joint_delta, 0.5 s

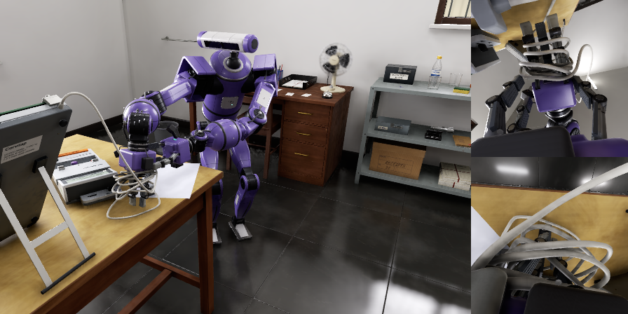R joints 101 66 -43 41 64 -84 -40, 797 -514 800, 20 -16 -97, 55 -80 25, 6. L joints 108 -2 -52 44 -18 -9 -115, 748 -469 905, 58 -81 -1, 81 58 8, 96. Torso joints 253. Camera 1815 -474 1376, -88 26 -40, 28 96 1

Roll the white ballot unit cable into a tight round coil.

R484513506539506493521502 L395561508693482437461460
